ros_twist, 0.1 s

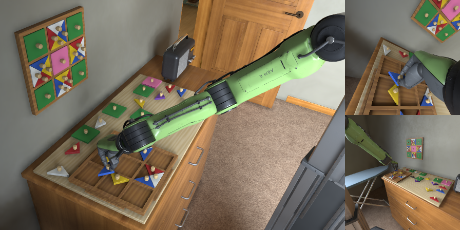R 422 -551 85, -1 -3 -100, 4 -100 3, 3, tips 15 33 124, 16 59 126, 6 44 72, -10 41 63. Base. Camera 804 -21 802, -62 -49 -61, -69 72 11

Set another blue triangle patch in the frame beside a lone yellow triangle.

twist: {linear: {x: 0.000, y: 0.000, z: 0.000}, angular: {x: 0.00, y: 0.00, z: 0.00}}
gripper: {position: 0.000}
thumb: {thumb_x: 0.000, thumb_y: 0.000, thumb_z: 0.000}
index: {index_x: 0.000, index_y: 0.000, index_z: 0.000}
middle: {middle_x: 0.000, middle_y: 0.000, middle_z: 0.000}
ring: {ring_x: 0.000, ring_y: 0.000, ring_z: 0.000}
cmd_vel: {linear: {x: 0.000, y: 0.000}, angular: {z: 0.22}}
